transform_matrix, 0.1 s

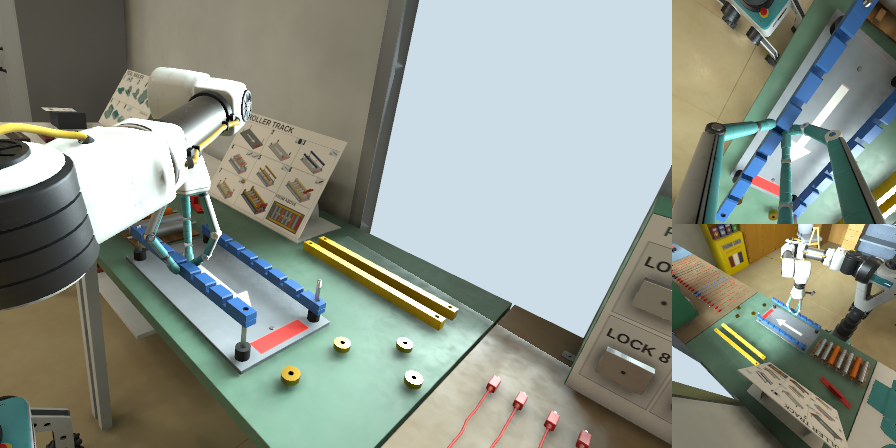R 421 -286 81, 4 -1 -100, 98 21 3, 9, tips 0 -21 198, 2 6 200, -3 6 195. Base. Camera 210 -890 453, 62 68 -38, 77 -62 16
matrix: -0.209 0.977 0.037 0.421 0.978 0.209 -0.005 -0.286 -0.013 0.035 -0.999 0.081; gripper: 0.009; thumb: 0.000 -0.021 0.198; index: 0.002 0.006 0.200; middle: -0.003 0.006 0.195
base: 0.000 0.000 0.000

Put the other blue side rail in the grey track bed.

matrix: -0.209 0.977 0.038 0.422 0.978 0.208 0.012 -0.287 0.004 0.040 -0.999 0.062; gripper: 0.040; thumb: 0.000 0.013 0.186; index: -0.033 -0.021 0.175; middle: 0.025 -0.014 0.178
